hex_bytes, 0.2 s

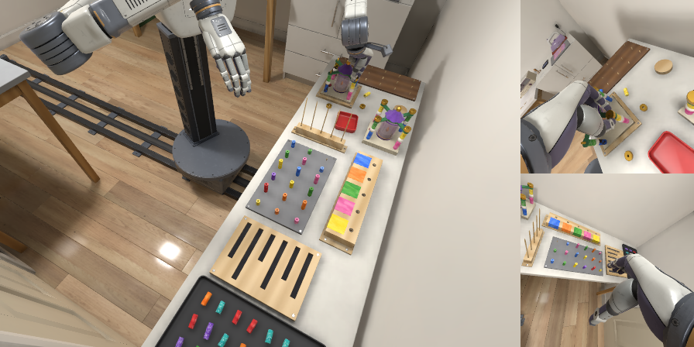R -54 429 601, 0 100 0, 61 0 -79, 96, tips 15 -12 123, 21 106 124, 4 106 125, -13 107 122, -28 104 102. L 365 599 861, 1 100 -1, -65 0 -76, 7, tips 14 -31 124, 15 -61 126, 7 -45 63, -10 -43 56, -22 -42 51. Base. Camera 1517, 3 81 58, 100 -4 0

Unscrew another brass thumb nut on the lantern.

8008008008008008000008008008008008008008008008008008008008008008007FF8028057FC7F9797FFF800800800800800800800800800800800800800800800800800800
